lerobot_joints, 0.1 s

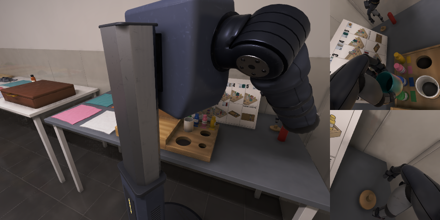R joints 44 11 -40 57 15 -45 26, 729 -126 94, 17 2 -98, 98 11 17, 77, tips 15 1 124, 24 92 126, 6 92 126, -10 41 65, -21 39 59. L joints -12 38 -3 138 44 -78 -4, 364 212 174, 0 0 -100, -80 60 0, 49, tips 16 -13 124, 21 -76 125, 4 -78 125, -13 -70 121, -28 -73 109. Torso joints 812. Base. Camera -282 -368 534, 54 72 -43, 80 -61 -2
{"right_j1.pos": 44.2, "right_j2.pos": 11.1, "right_j3.pos": -39.7, "right_j4.pos": 56.5, "right_j5.pos": 14.8, "right_j6.pos": -45.1, "right_j7.pos": 25.8, "right_grip.pos": 80, "right_thumb_x.pos": 14.7, "right_thumb_y.pos": 0.8, "right_thumb_z.pos": 124.5, "right_index_x.pos": 23.7, "right_index_y.pos": 92.2, "right_index_z.pos": 125.7, "right_middle_x.pos": 6.1, "right_middle_y.pos": 92.4, "right_middle_z.pos": 125.6, "right_ring_x.pos": -10.3, "right_ring_y.pos": 40.7, "right_ring_z.pos": 65.4, "right_little_x.pos": -21.2, "right_little_y.pos": 39.4, "right_little_z.pos": 59.3, "left_j1.pos": -11.5, "left_j2.pos": 38.3, "left_j3.pos": -2.9, "left_j4.pos": 137.7, "left_j5.pos": 43.6, "left_j6.pos": -77.6, "left_j7.pos": -4.4, "left_grip.pos": 51, "left_thumb_x.pos": 15.7, "left_thumb_y.pos": -13.3, "left_thumb_z.pos": 124.3, "left_index_x.pos": 20.8, "left_index_y.pos": -76.2, "left_index_z.pos": 125.4, "left_middle_x.pos": 4.2, "left_middle_y.pos": -77.7, "left_middle_z.pos": 125.2, "left_ring_x.pos": -12.6, "left_ring_y.pos": -70.2, "left_ring_z.pos": 121.4, "left_little_x.pos": -27.8, "left_little_y.pos": -72.5, "left_little_z.pos": 109.2, "t1.pos": 812.4, "forward.pos": 0.0, "left.pos": 0.0, "turn_left.pos": 0.0}

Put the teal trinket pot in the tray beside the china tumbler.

{"right_j1.pos": 44.2, "right_j2.pos": 11.1, "right_j3.pos": -39.7, "right_j4.pos": 56.5, "right_j5.pos": 14.9, "right_j6.pos": -45.1, "right_j7.pos": 25.8, "right_grip.pos": 79, "right_thumb_x.pos": 14.9, "right_thumb_y.pos": 0.0, "right_thumb_z.pos": 124.5, "right_index_x.pos": 24.3, "right_index_y.pos": 92.7, "right_index_z.pos": 125.5, "right_middle_x.pos": 6.0, "right_middle_y.pos": 92.5, "right_middle_z.pos": 125.6, "right_ring_x.pos": -10.3, "right_ring_y.pos": 40.7, "right_ring_z.pos": 65.3, "right_little_x.pos": -20.9, "right_little_y.pos": 39.5, "right_little_z.pos": 59.4, "left_j1.pos": -6.6, "left_j2.pos": 35.3, "left_j3.pos": -12.1, "left_j4.pos": 138.9, "left_j5.pos": 40.0, "left_j6.pos": -80.4, "left_j7.pos": -4.3, "left_grip.pos": 36, "left_thumb_x.pos": 16.6, "left_thumb_y.pos": -34.4, "left_thumb_z.pos": 121.1, "left_index_x.pos": 20.2, "left_index_y.pos": -63.8, "left_index_z.pos": 123.4, "left_middle_x.pos": 4.7, "left_middle_y.pos": -69.3, "left_middle_z.pos": 123.4, "left_ring_x.pos": -12.6, "left_ring_y.pos": -69.8, "left_ring_z.pos": 121.4, "left_little_x.pos": -27.7, "left_little_y.pos": -72.4, "left_little_z.pos": 109.2, "t1.pos": 812.2, "forward.pos": 0.1, "left.pos": 0.0, "turn_left.pos": 0.0}
